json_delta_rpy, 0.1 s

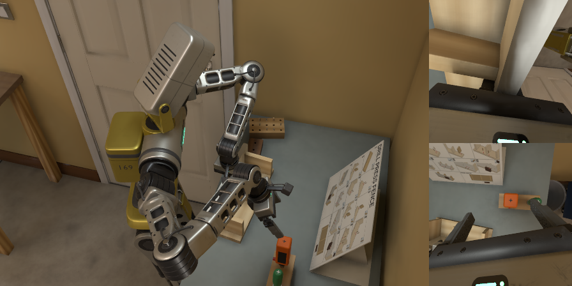R 398 -250 319, 42 0 -91, 0 -100 0, 110. L 253 90 49, 2 6 -100, -93 38 0, 18. Base. Camera 302 -1019 1445, -6 69 -73, 100 4 -5

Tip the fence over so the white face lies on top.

{"left": {"position": {"x": 0.0, "y": 0.0, "z": 4.0}, "grip": 0.00}}
